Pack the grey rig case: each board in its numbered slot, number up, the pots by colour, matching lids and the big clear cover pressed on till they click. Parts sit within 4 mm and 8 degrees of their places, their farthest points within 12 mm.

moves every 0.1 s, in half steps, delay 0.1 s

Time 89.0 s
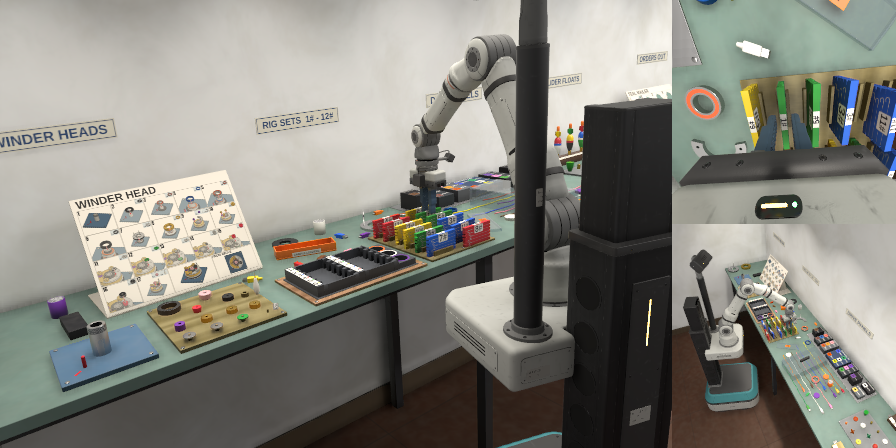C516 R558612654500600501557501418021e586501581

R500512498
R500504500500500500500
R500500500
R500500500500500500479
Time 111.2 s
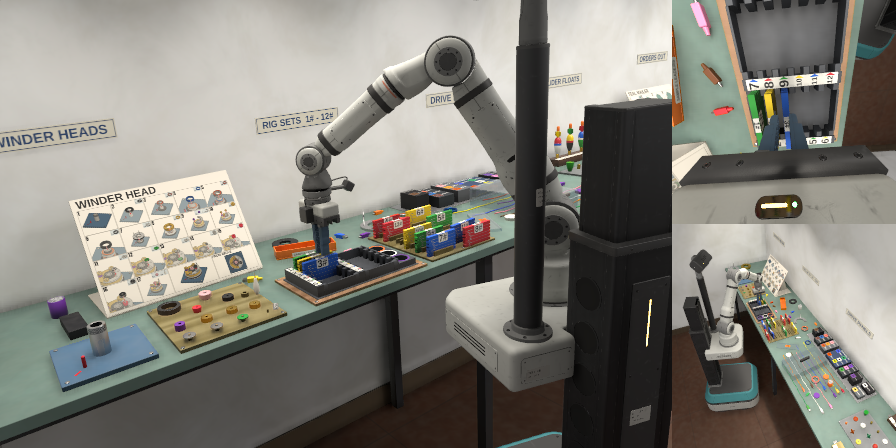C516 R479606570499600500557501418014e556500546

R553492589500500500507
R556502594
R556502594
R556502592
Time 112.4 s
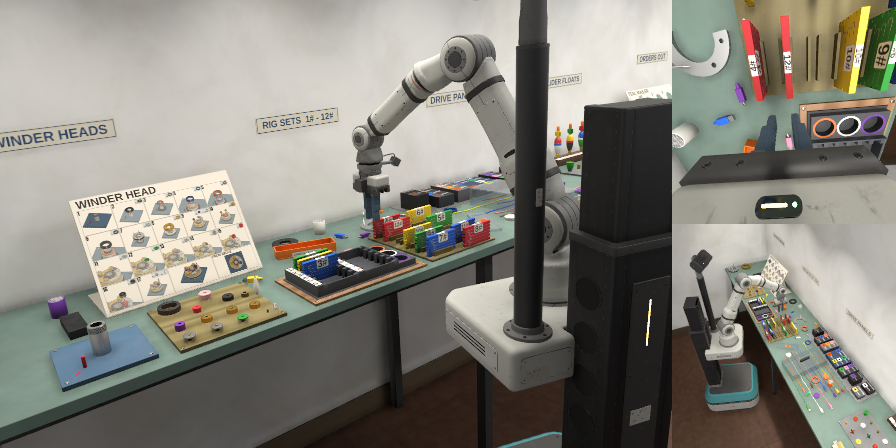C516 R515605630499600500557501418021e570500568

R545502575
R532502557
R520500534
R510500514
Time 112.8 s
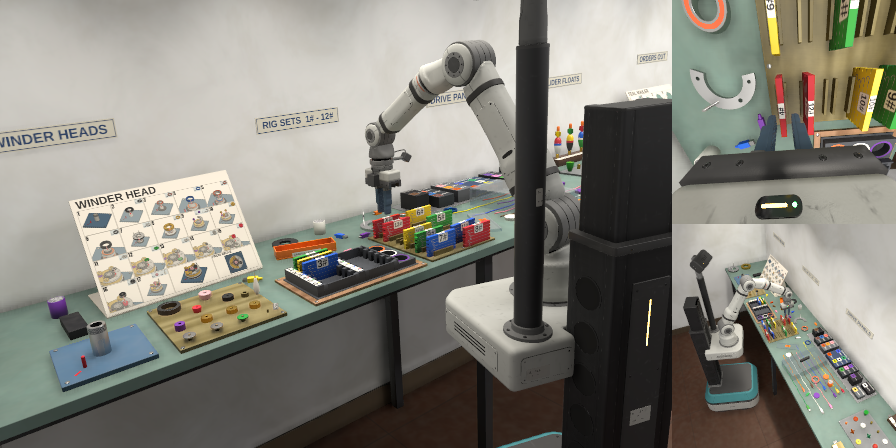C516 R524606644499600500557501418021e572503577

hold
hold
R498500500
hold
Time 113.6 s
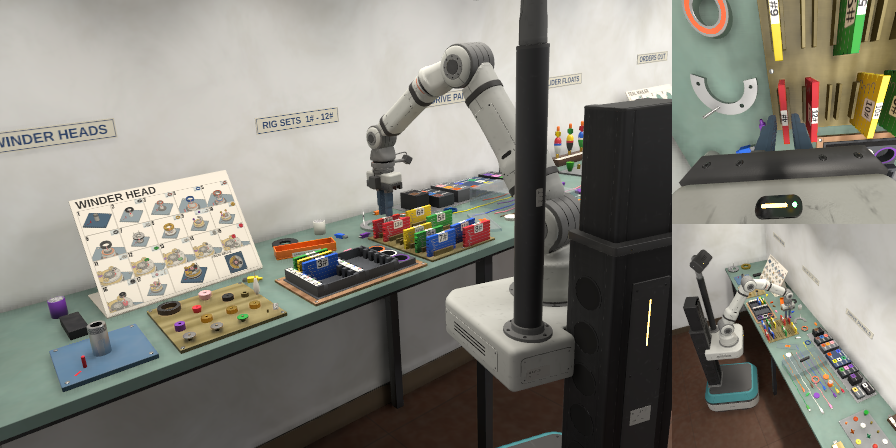C516 R524609645499600501557501418021e572504578

R500530498
R500518498
R500508500
hold
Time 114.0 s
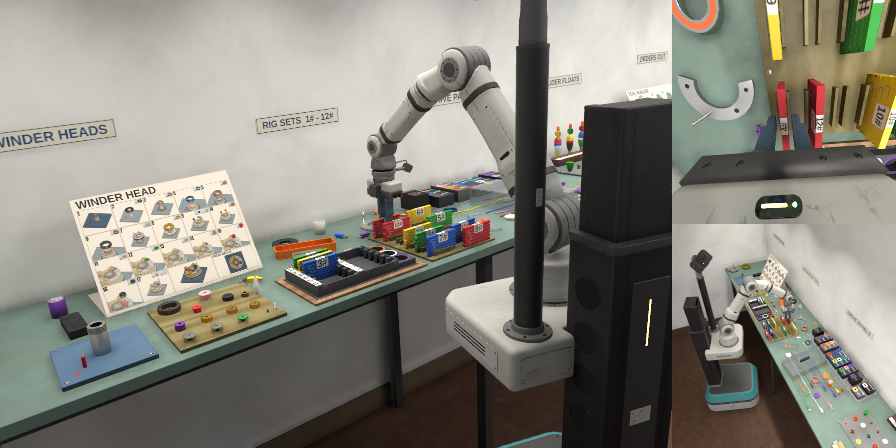C516 R524614645499600501557501418021e571505580

hold
R500498500500500500479
hold
hold
hold
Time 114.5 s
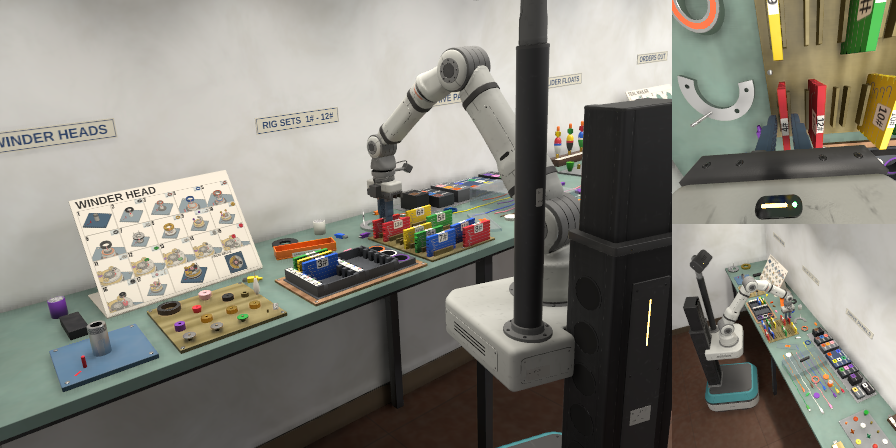C516 R524614645499600501557501418015e570506581

hold
hold
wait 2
R500478500
R500454498
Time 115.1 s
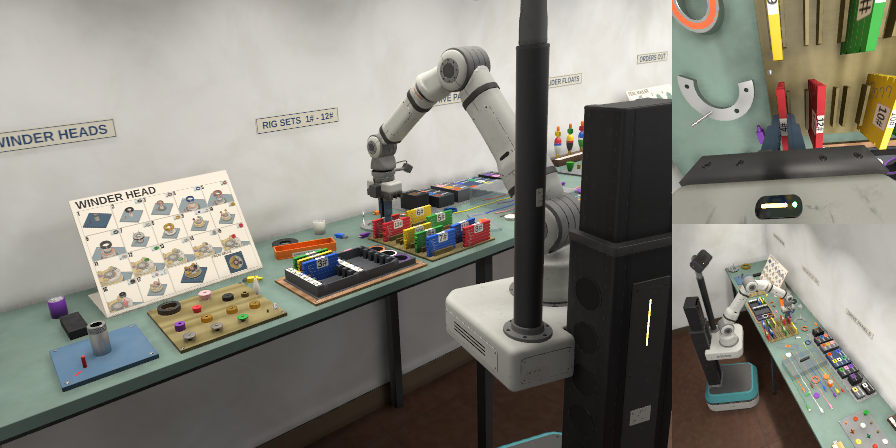C516 R524614645500600501557501418009e570506581

R498424491
R491410480
R475430451
R458468419
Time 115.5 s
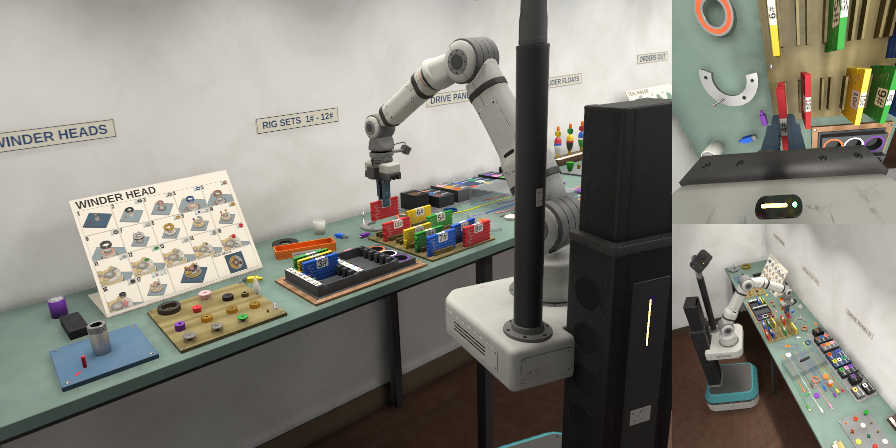C516 R523598642499600501557501418009e574501575

R447492401
R447498399
R447500399
R447500399
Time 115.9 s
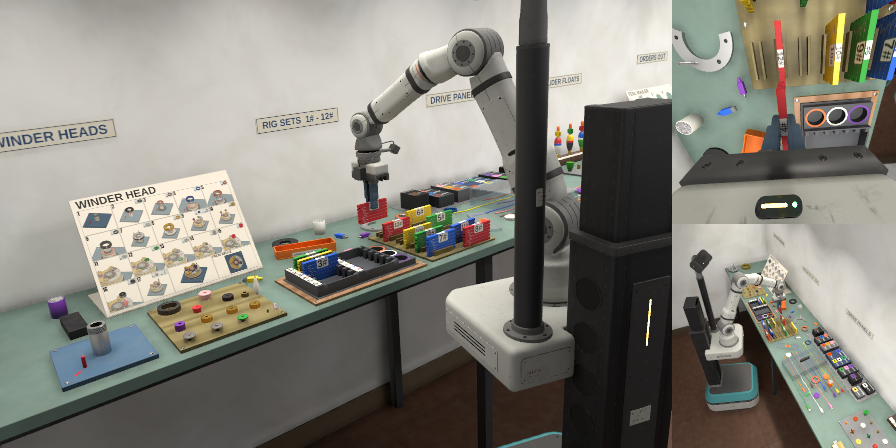C516 R512596621500600501557501418009e573497564

R447500399
R449498399
R447498401
R447500401
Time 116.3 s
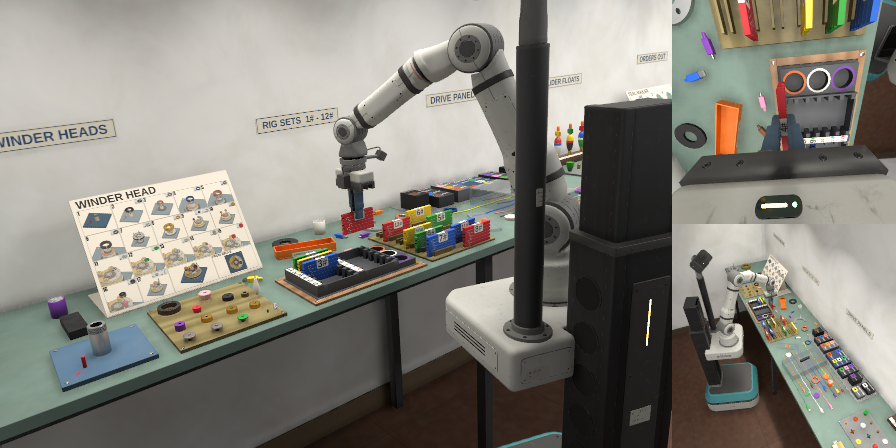C516 R501596599499600501557501418009e572495555

R447500401
R447500401
R447498401
R449502403
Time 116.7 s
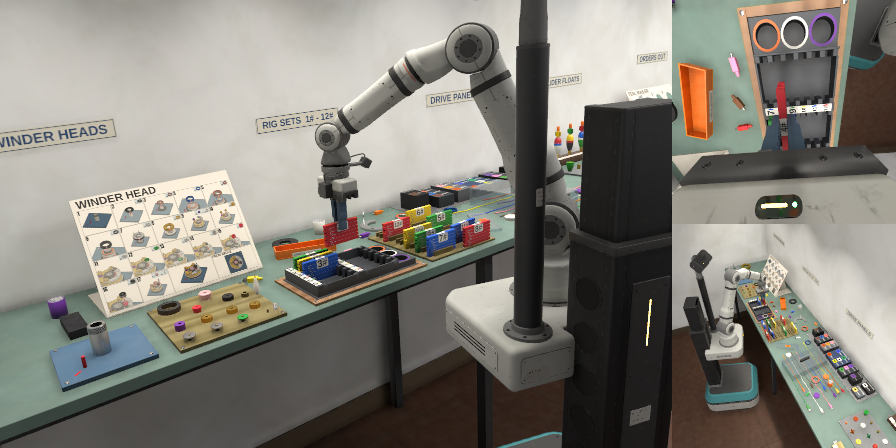C516 R489596578499600501557501418009e568495548

R457520415
R465538435
R480540464
R492532488
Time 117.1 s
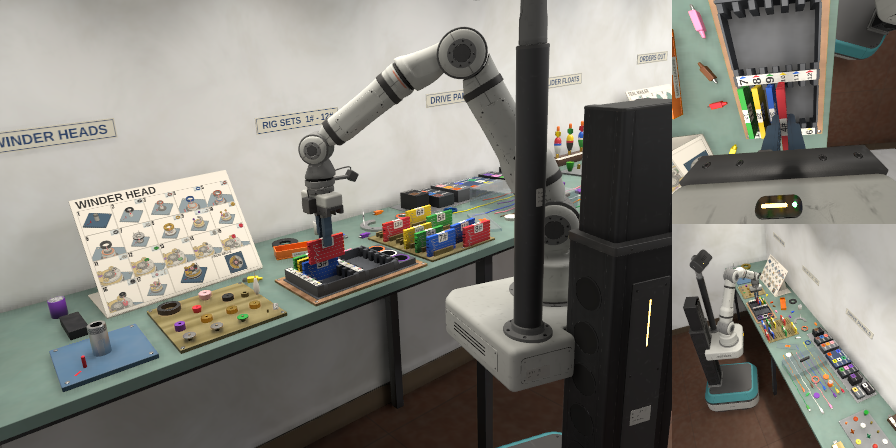C516 R481601561499600501557501418009e562497543

R500518500
hold
hold
hold
R500510500
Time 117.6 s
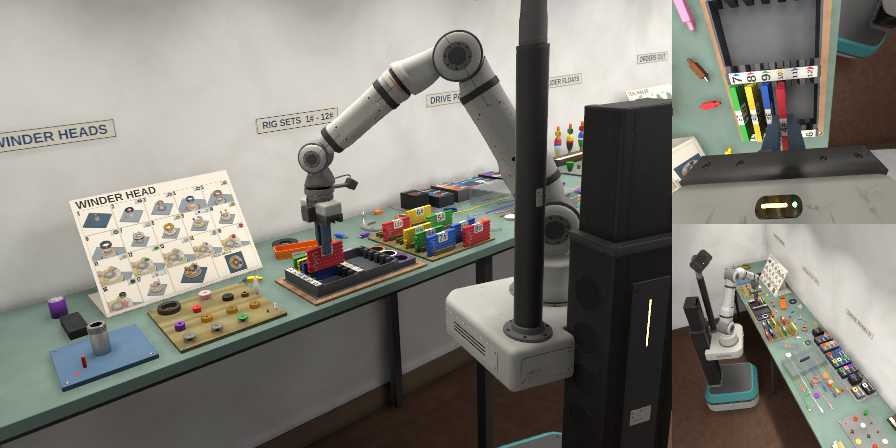C516 R480604561499600500557501418009e559498543

R498522500
R498532500
R500534500
R500530500
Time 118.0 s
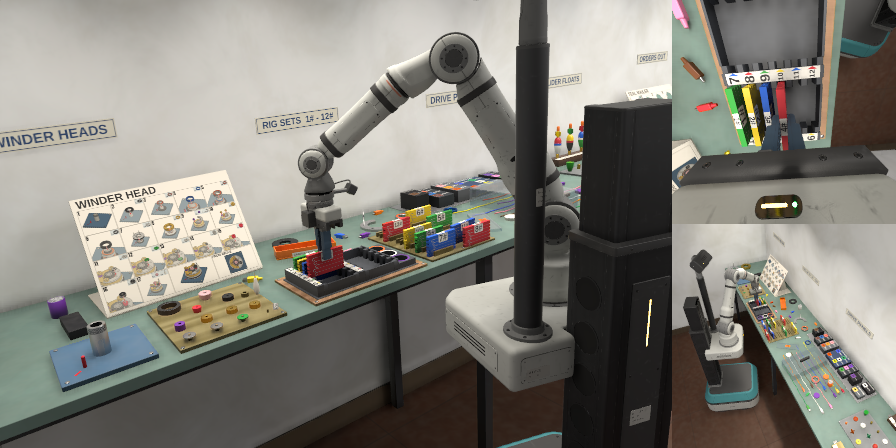C516 R480609561499600500557501418009e557499543

R500524500500500500510
R500514500500500500505
hold
hold
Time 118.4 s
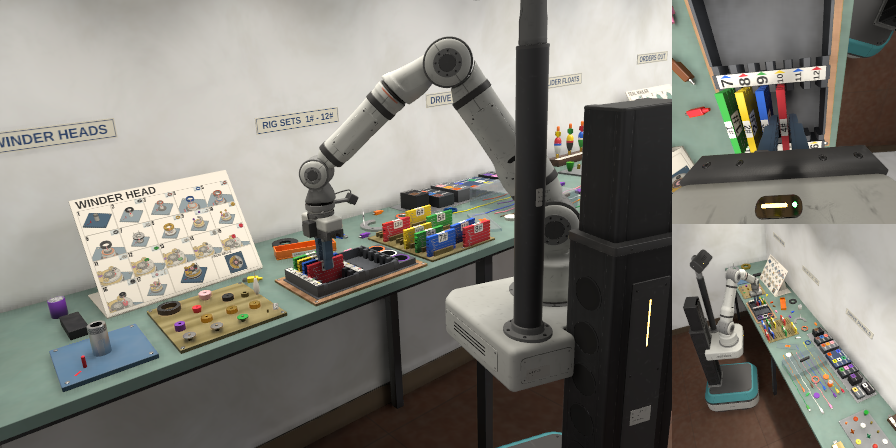C516 R480614561499600500557501418019e555501544

hold
hold
hold
hold
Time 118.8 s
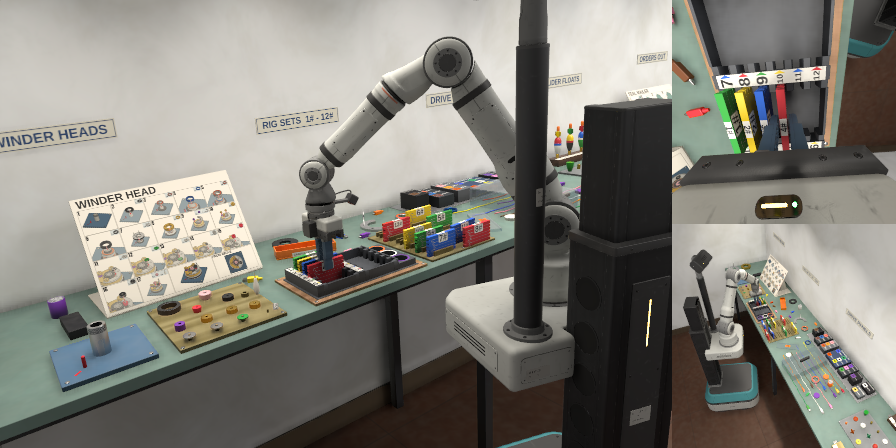C516 R480614561499600500557501418014e555501544

R500478500
R505458505
R526450525
R550456550
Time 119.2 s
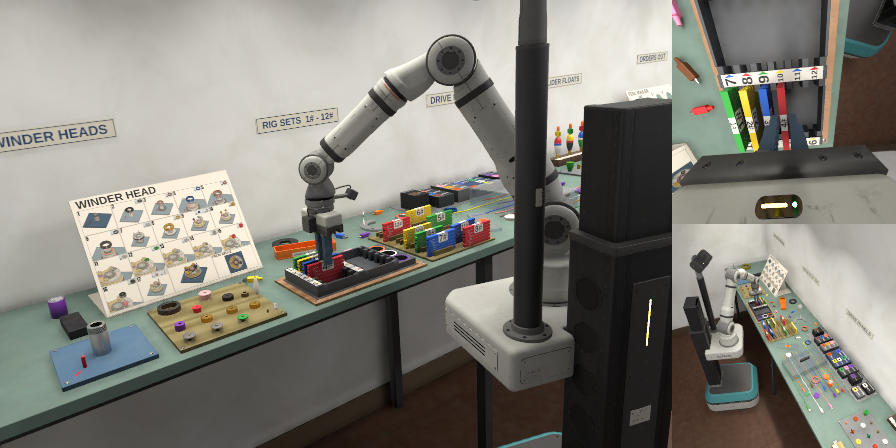C516 R480609561499600500557501418014e557499544

R567472567
R576490573500500500507
R580502576
R579502578
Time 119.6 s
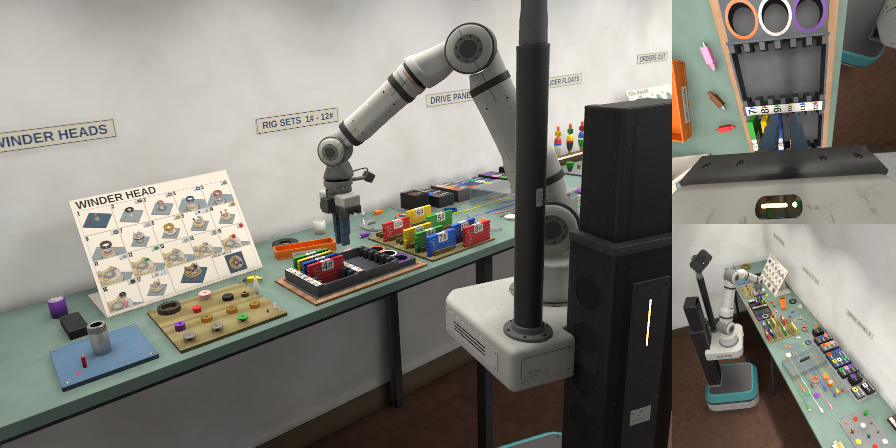C516 R493603574499600500557501418015e568495546

R579502578
R579504578
R579504580
R579502580
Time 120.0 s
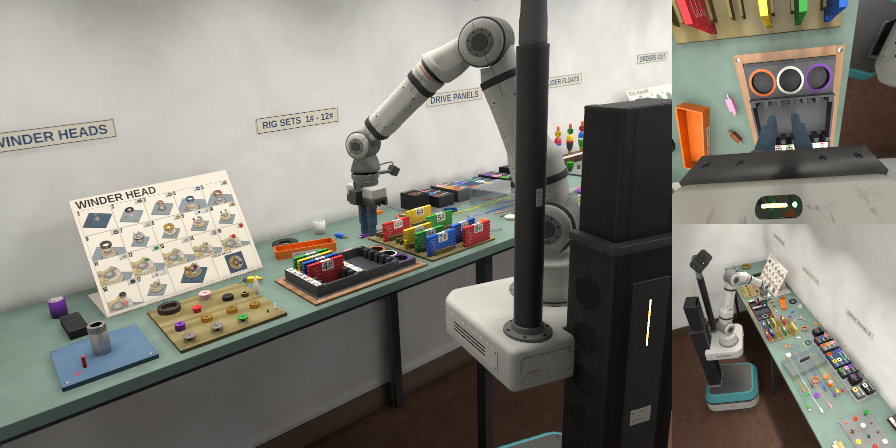C516 R510604591499600500557501418021e577492550

R579502578
R579502578
R579502578
R577502579
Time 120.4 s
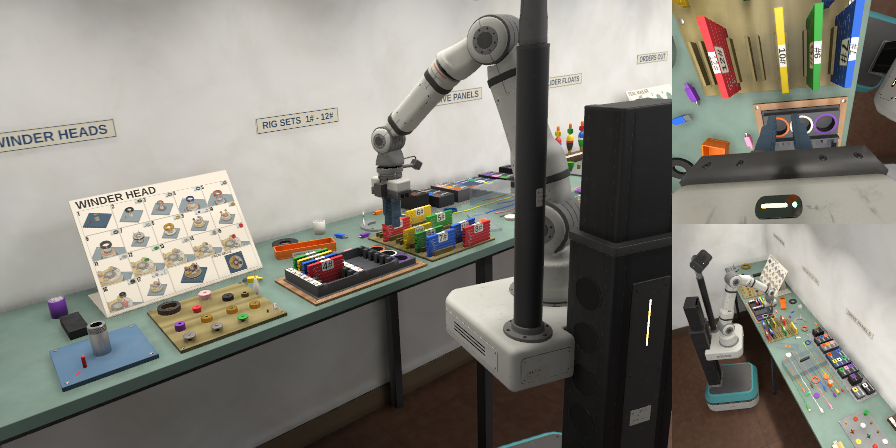C516 R527604608499600500557501418021e583492555

R577502579
R579502580
R579502580
R577504579
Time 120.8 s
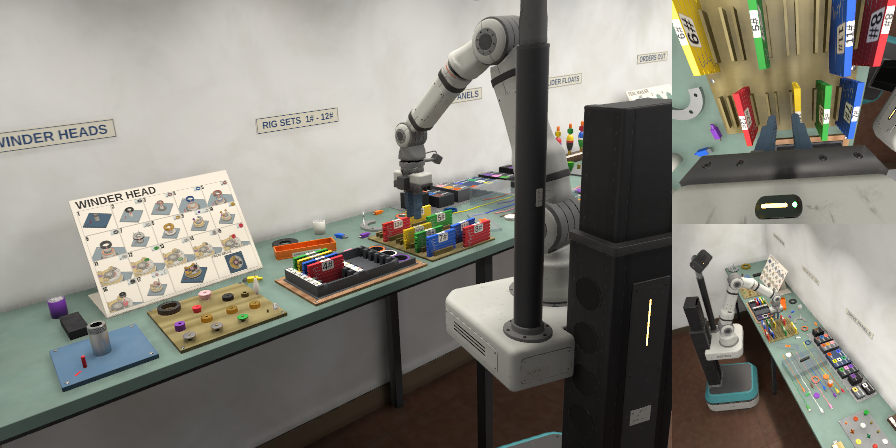C516 R544605625499600500557501418021e587492561

R572502574
R565502565
R548500548
R529502530
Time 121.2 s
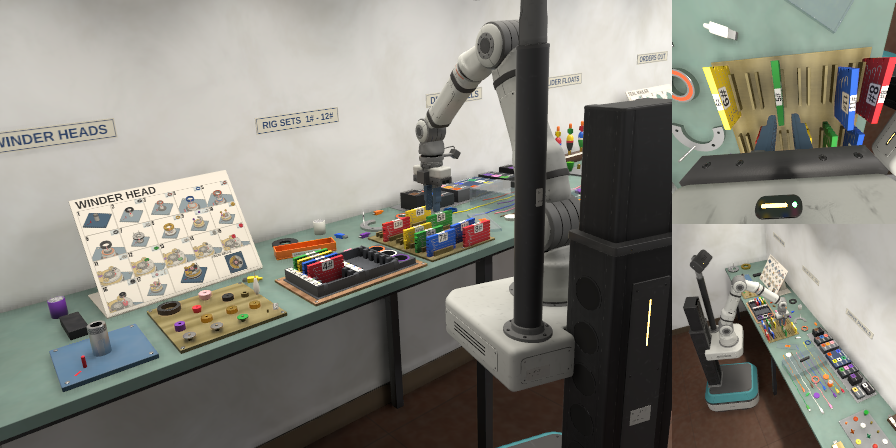C516 R560605641499600500557501418021e590494569

R512500514
hold
hold
hold
R500510500
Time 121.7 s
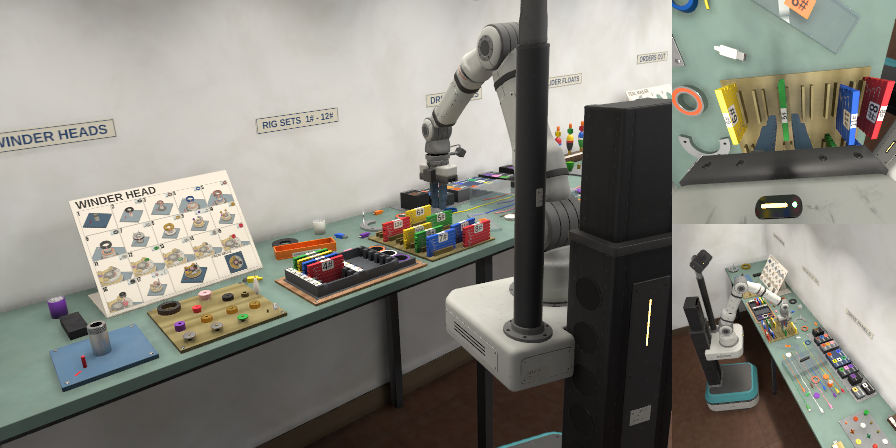C516 R564606645499600501557501418021e591495571

R500520500
R500532500
R500536500
R500530500
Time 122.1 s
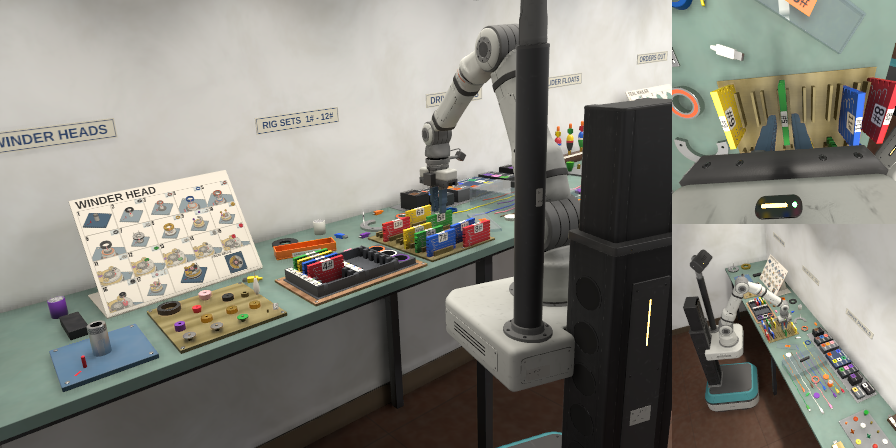C516 R564610645500600501557501418021e590496573

R500520500
hold
R500502500
hold
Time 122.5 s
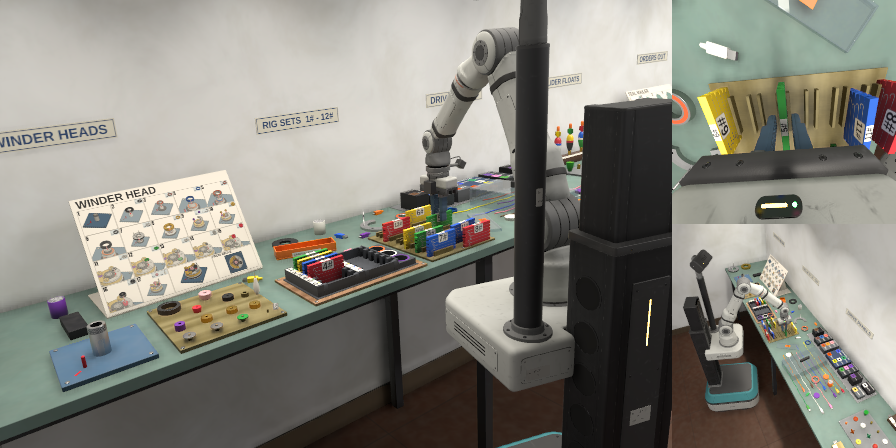C516 R564614645500600501557501418021e589498576

R500500500500500500479
hold
hold
hold
hold
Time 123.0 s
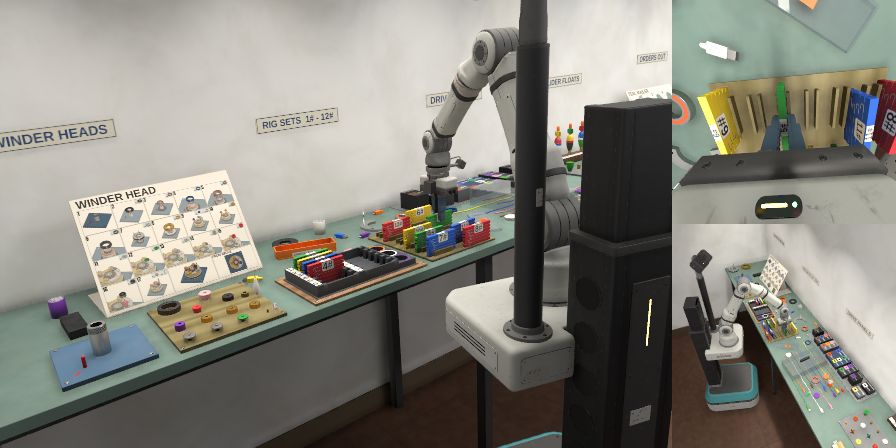C516 R564615645500600501557501418009e589498576

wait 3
R500478500
R498452498
R495422493
R487410483
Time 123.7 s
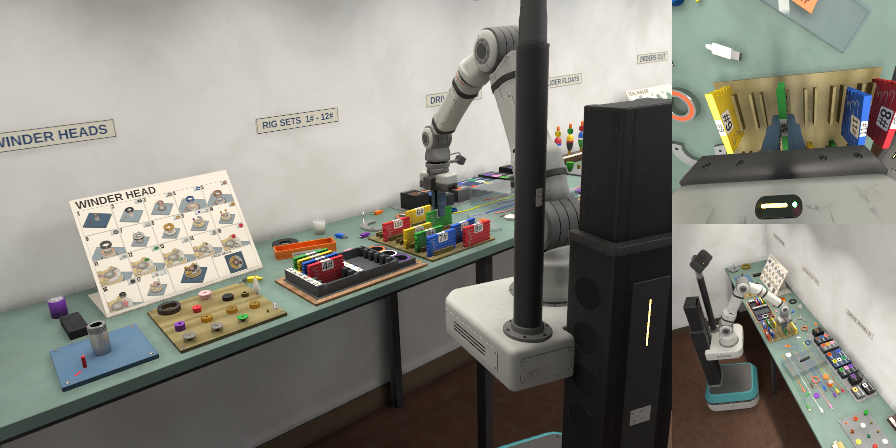C516 R564610645500600501557501418009e590496573

R463432457
R437468432
R423492419
R424498415
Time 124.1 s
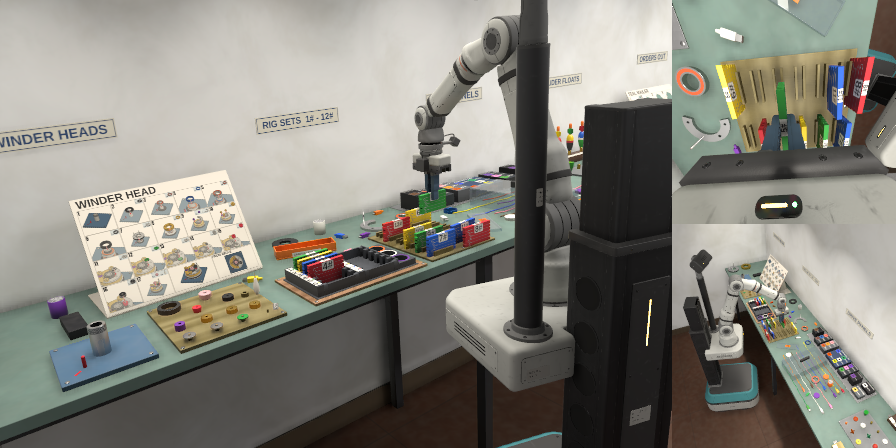C516 R556596636500600501557501418009e591492562

R424500415
R424502415
R424502417
R422500416
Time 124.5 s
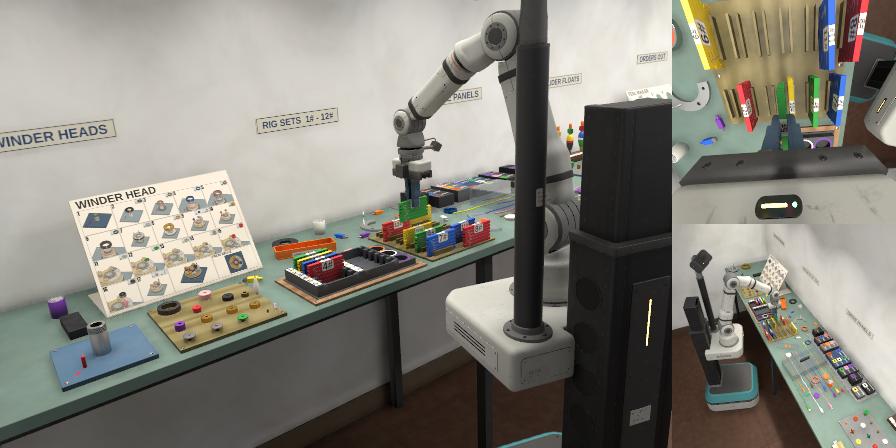C516 R540596618500600501557501418009e589490553

R422500414
R422500414
R424500417
R422500416
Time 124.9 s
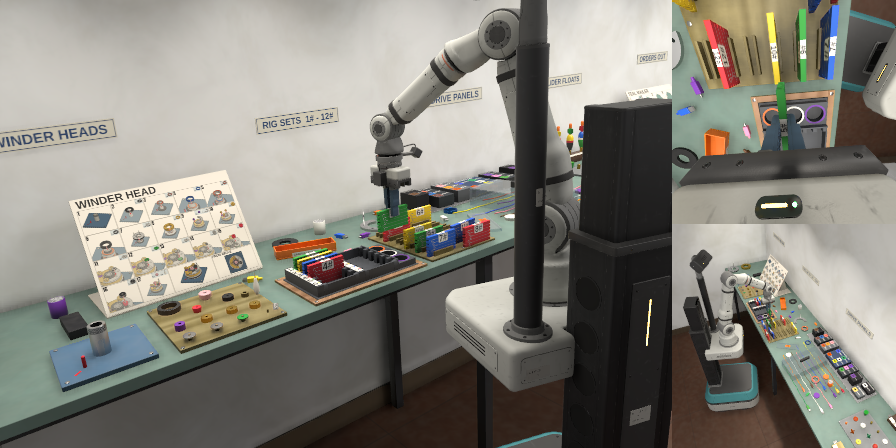C516 R523596600500600501557501418009e586490548

R422500416
R422500414
R422502416
R422502416
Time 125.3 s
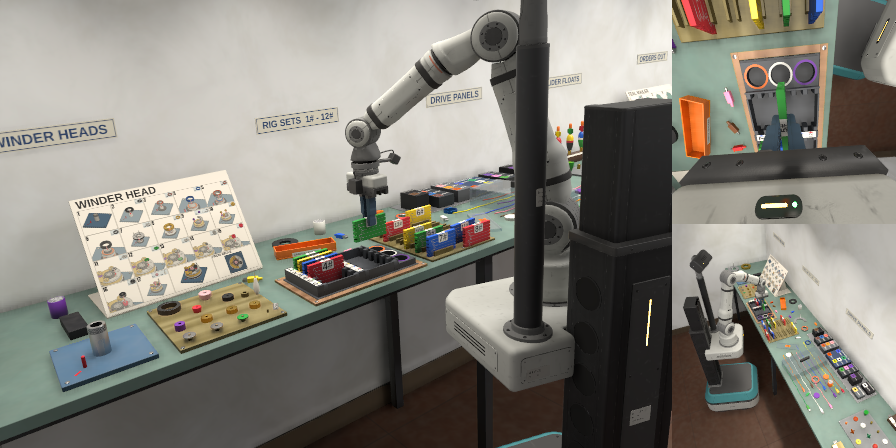C516 R507596581499600501557501418009e580490545

R420500416
R423502419
R434522429
R449540446
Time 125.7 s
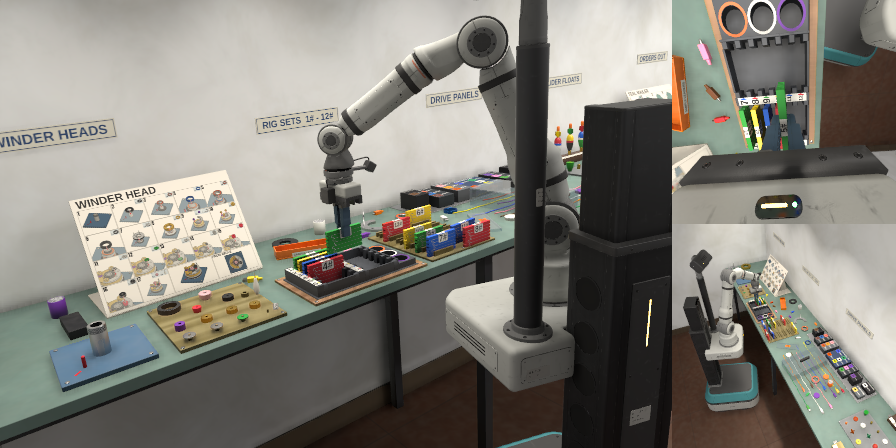C516 R490596563499600501557501418009e571493542

R471544470
R490534490
R500518500
hold
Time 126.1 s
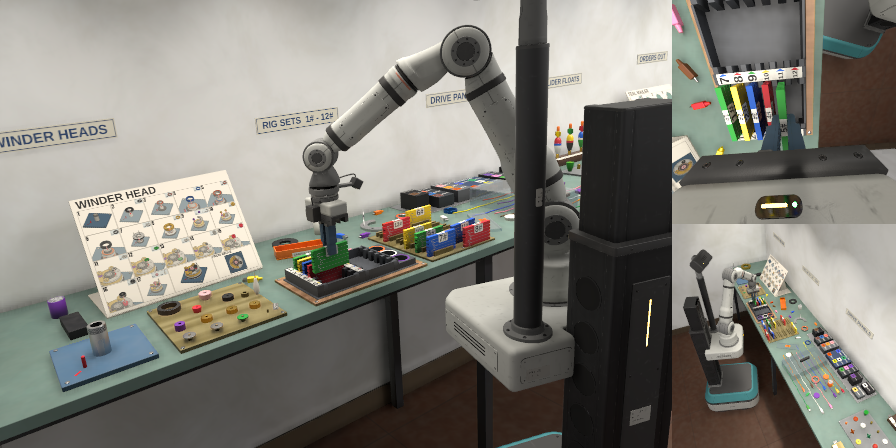C516 R483604556499600500557501418009e562496541

R500500500
hold
R500502500
R500510500
R502522500
R500530500
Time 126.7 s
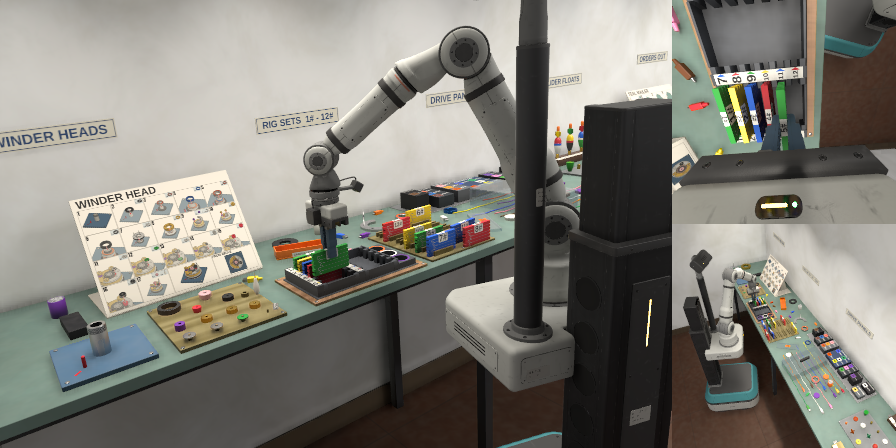C516 R483605556499600500557501418009e562497541

R500534500
R500530500
R500524500500500500510
R500514500500500500505
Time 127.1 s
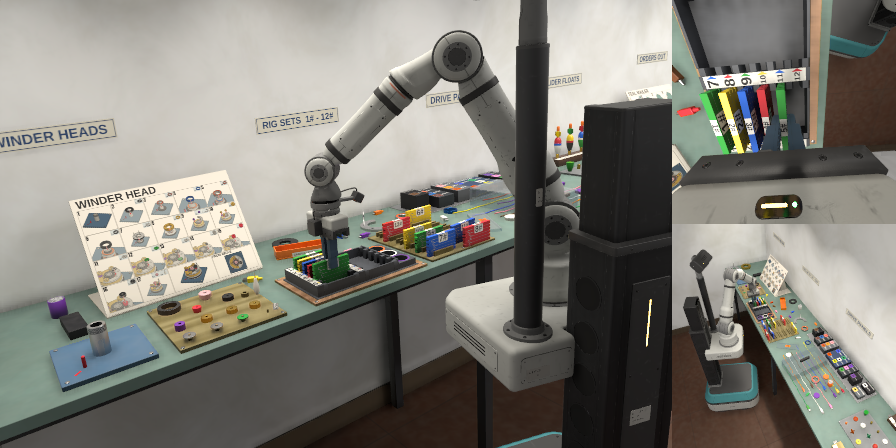C516 R483612556499600500557501418009e558498542

hold
hold
hold
hold
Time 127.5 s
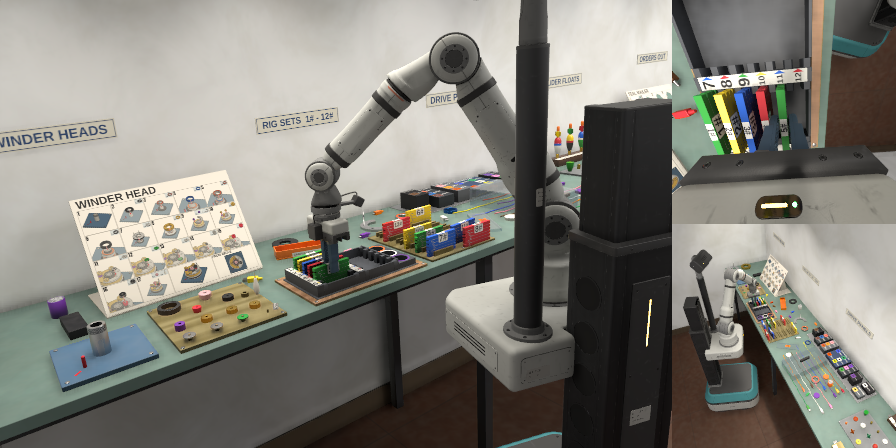C516 R483614556499600500557501418014e557499542

hold
hold
hold
hold
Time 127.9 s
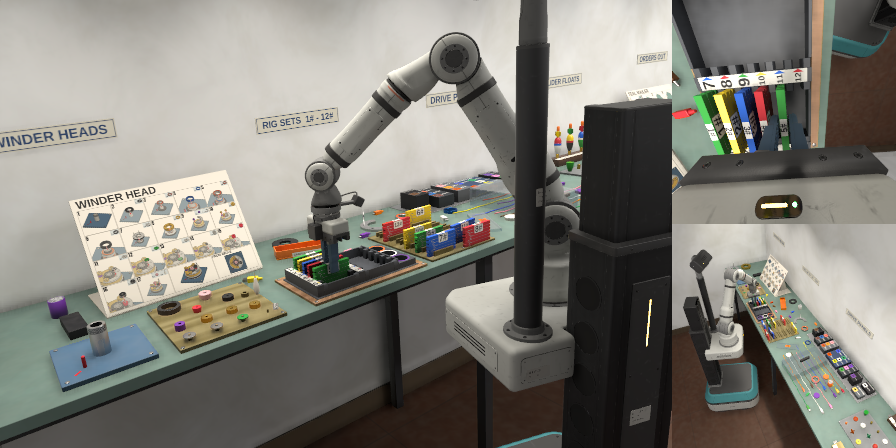C516 R483614556499600500557501418014e557499542

R500480500
R503460505
R517448528
R535452555
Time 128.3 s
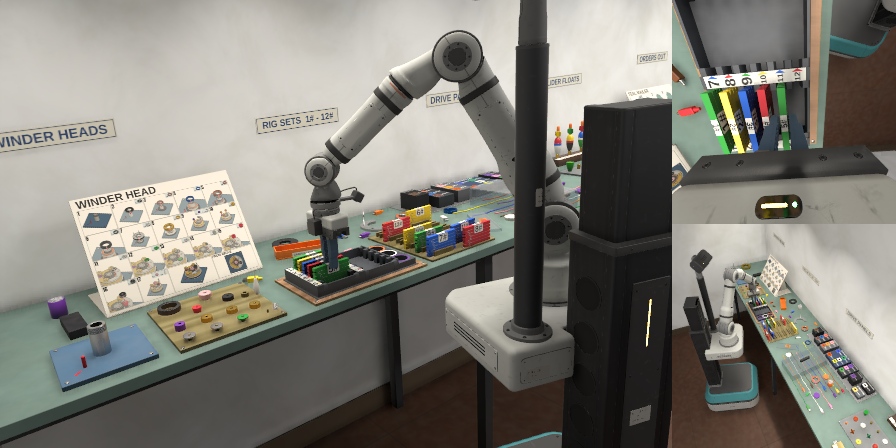C516 R484610556499600500557501418014e560498541

R549470576
R555490585500500500507
R557502590
R558502592
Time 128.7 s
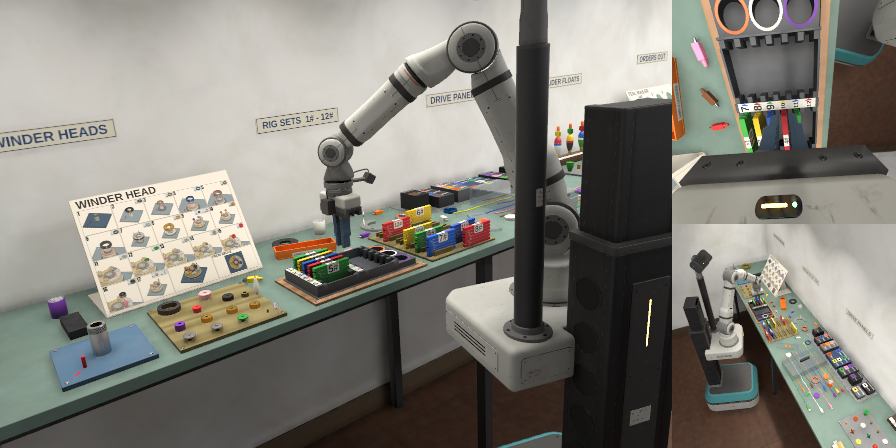C516 R493603571499600500557501418014e568494545

R558502592
R558502592
R558502592
R559502590
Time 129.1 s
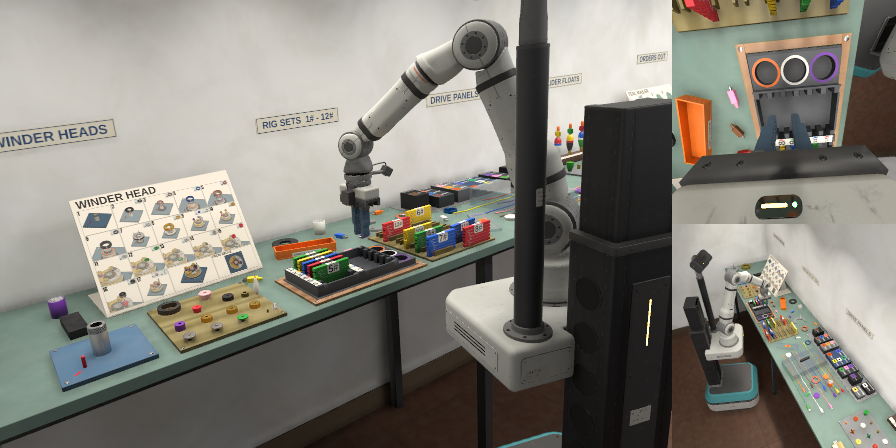C516 R505604591499600500557501418021e573494551

R558502592
R558502592
R556502592
R556502592
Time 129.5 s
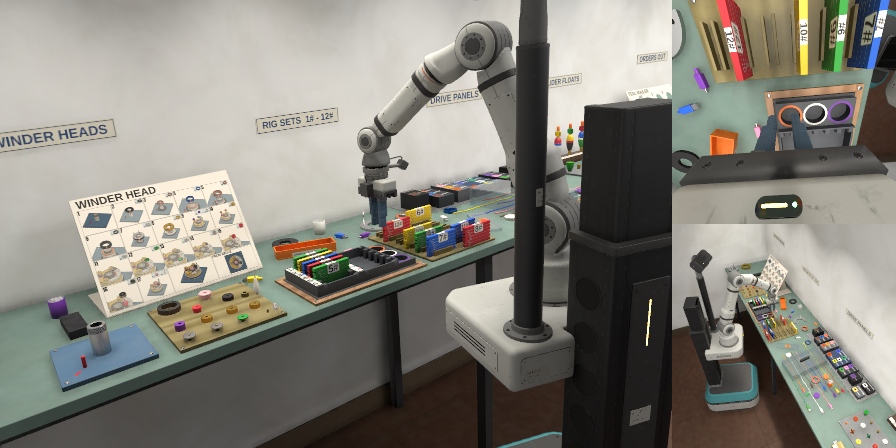C516 R518604611499600500557501418021e576494558

R556504592
R558502592
R558502592
R558502592
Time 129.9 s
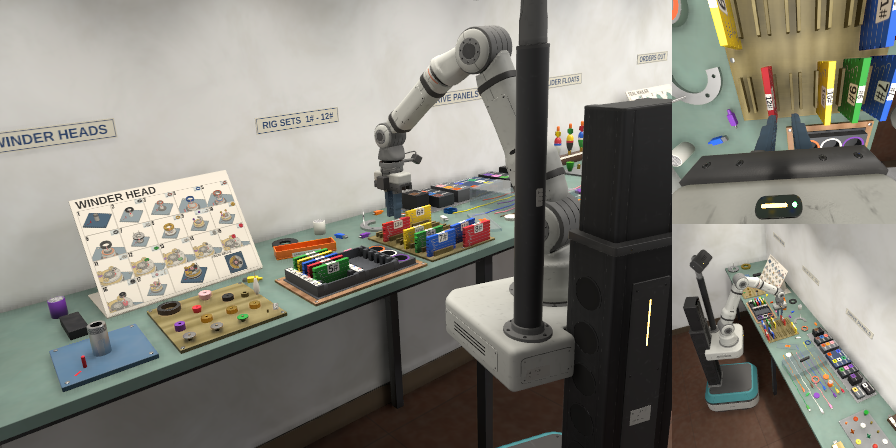C516 R530605631499600500557501418021e579497567

R556502592
R556502592
R553502585
R547502576
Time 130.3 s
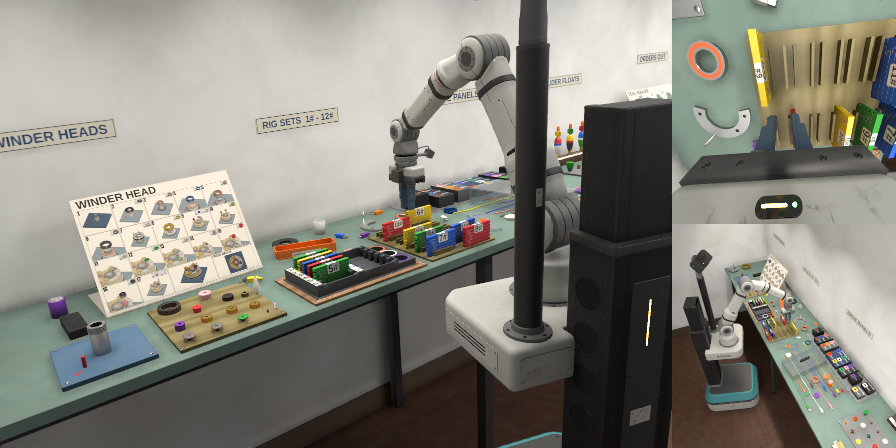C516 R543605651499600500557500418021e581501578

R533500553
R520500532
R509500516
R503500505
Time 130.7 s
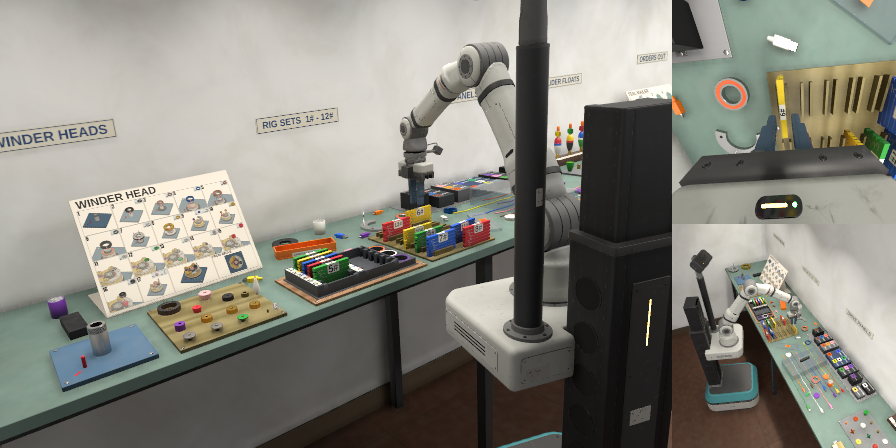C516 R550606663499600500557501418021e583505586

hold
hold
hold
R500520500
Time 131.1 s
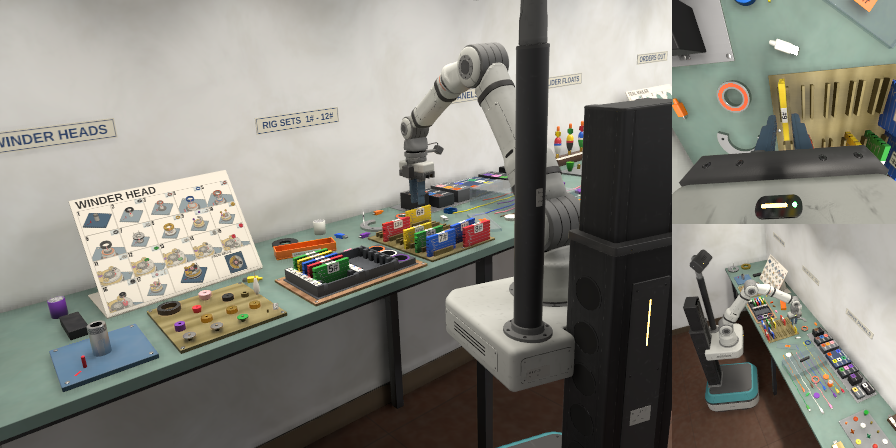C516 R551606663500600501557501418021e583505586

R500538498
R500544500
R500534500
R500518500
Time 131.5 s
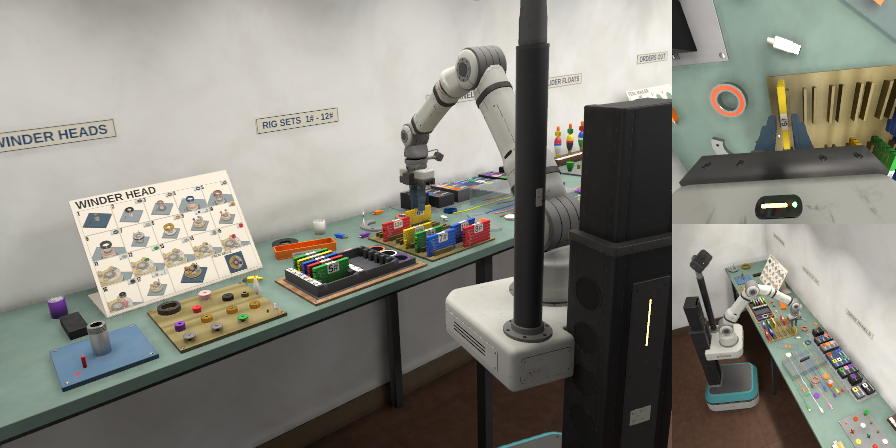C516 R551612663500600500557500418021e582507588

hold
hold
R500498500500500500479
R500500500
hold
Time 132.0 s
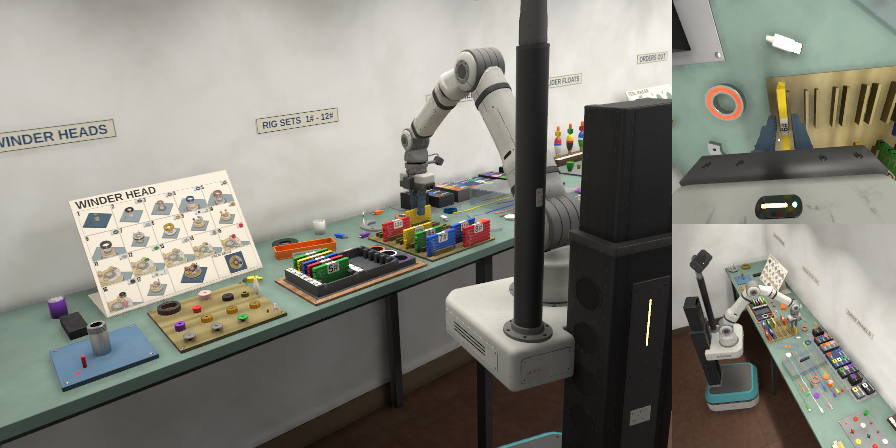C516 R551614663500600500557501418021e582507589

hold
hold
hold
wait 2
R500478500
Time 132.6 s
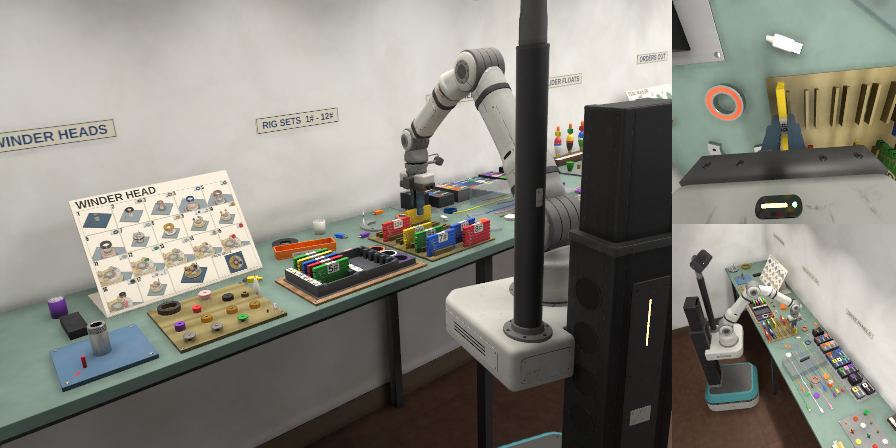C516 R551614663500600500557501418009e582507589

R500454498
R497424493
R489410482
R472430452
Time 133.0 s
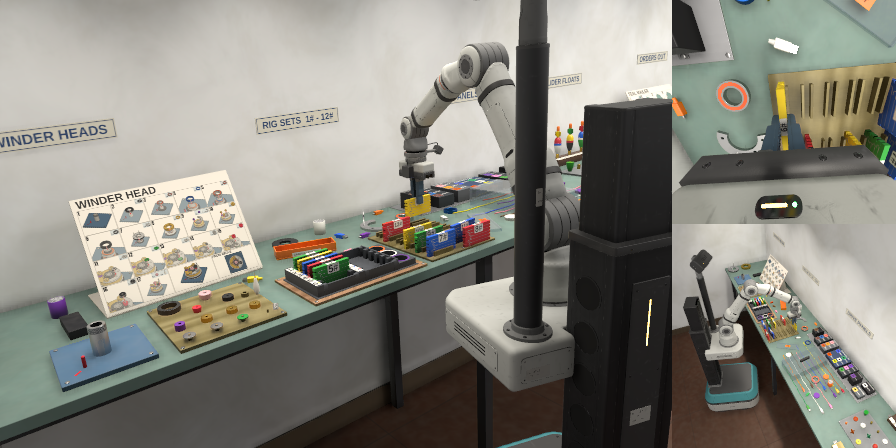C516 R550603663499600501557501418009e583504585

R456466421
R446490405
R445498402
R445500402
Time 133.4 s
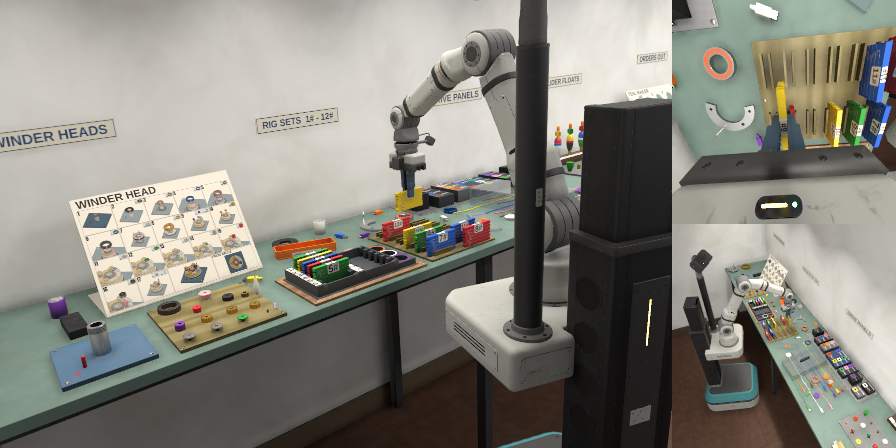C516 R541596646500600501557501418009e583498573

R445500402
R445498402
R445498402
R445500402
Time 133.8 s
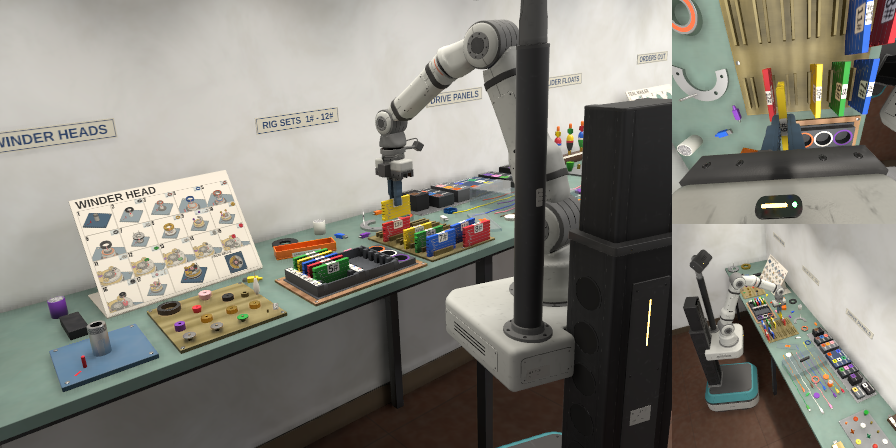C516 R529596625500600501557501418009e582494562

R445500402
R445500402
R445500402
R444500404
